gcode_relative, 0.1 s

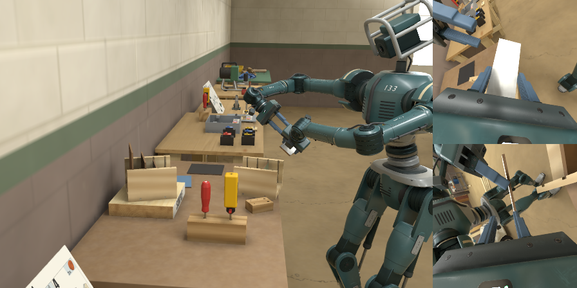R 349 -305 259, -45 67 -59, 39 -45 -80, 36. L 361 -216 200, -25 -79 -56, -54 59 -59, 56. Base. Camera 1294 1364 680, -34 -90 -25, -94 35 1

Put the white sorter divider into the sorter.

T2 G91 G1 X-0.6 Y-0.5 Z-0.1 A0.0 B0.0 C0.0 S50.9
